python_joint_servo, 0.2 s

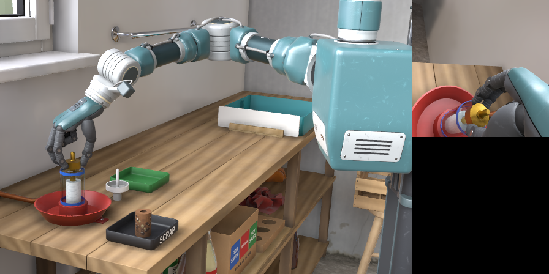R joints 99 49 -106 101 75 -47 31, 602 -122 123, 1 -1 -100, 88 47 0, 26, tips 16 27 124, 24 67 125, 6 69 125, -10 42 56, -22 41 51. Torso joints 622. Base. Camera 306 1106 502, 1 -97 -25, -100 -2 4
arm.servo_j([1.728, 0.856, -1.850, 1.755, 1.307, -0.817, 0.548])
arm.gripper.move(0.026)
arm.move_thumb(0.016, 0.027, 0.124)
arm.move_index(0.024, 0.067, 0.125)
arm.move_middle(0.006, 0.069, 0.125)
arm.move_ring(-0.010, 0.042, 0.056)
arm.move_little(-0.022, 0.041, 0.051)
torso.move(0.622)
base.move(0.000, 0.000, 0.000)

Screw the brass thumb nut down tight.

arm.servo_j([1.753, 0.807, -1.867, 1.824, 1.061, -1.016, 1.103])
arm.gripper.move(0.011)
arm.move_thumb(0.017, 0.049, 0.116)
arm.move_index(0.022, 0.057, 0.122)
arm.move_middle(0.006, 0.058, 0.121)
arm.move_ring(-0.010, 0.044, 0.055)
arm.move_little(-0.021, 0.041, 0.051)
torso.move(0.621)
